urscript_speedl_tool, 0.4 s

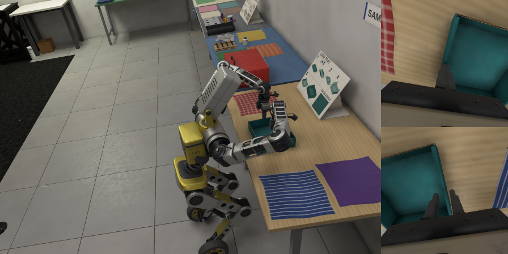R 323 1113 1302, 0 100 0, 13 0 -99, 26. L 292 1126 1529, 0 100 0, 14 0 -99, 0. Base. Camera 2006, -9 59 80, 99 15 0

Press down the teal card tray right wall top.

speedl(in_tool([0.000, 0.000, 0.000, 0.00, 0.00, 0.00]), a=5) # right
rq_move(195) # right
speedl(in_tool([0.000, 0.001, 0.027, 0.00, 0.00, 0.00]), a=5) # left
rq_move(255) # left
set_base([0.000, 0.000, 0.000])
